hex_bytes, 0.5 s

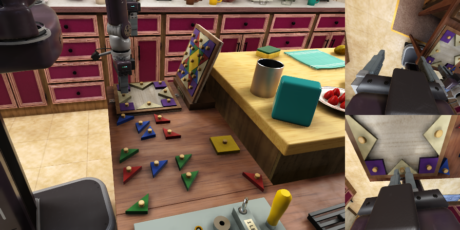R -165 448 842, 0 100 0, 38 0 -93, 18. L -174 306 1135, 1 100 0, 42 0 -91, 94. Base. Camera 502, 3 55 83, 100 -5 0

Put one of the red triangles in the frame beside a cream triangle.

737C2478480680A858B90800800800800800800000800800800
